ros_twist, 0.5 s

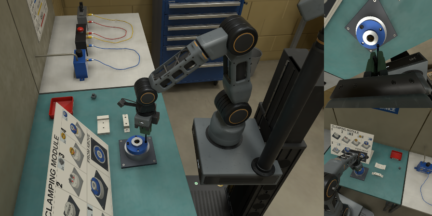R 396 71 131, -1 0 -100, -30 -96 0, 5. Base. Camera 390 777 903, -5 -73 -68, -100 3 4

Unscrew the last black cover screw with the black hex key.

twist: {linear: {x: 0.001, y: -0.001, z: 0.016}, angular: {x: 0.00, y: 0.01, z: -0.40}}
gripper: {position: 0.000}
cmd_vel: {linear: {x: 0.000, y: 0.000}, angular: {z: 0.000}}
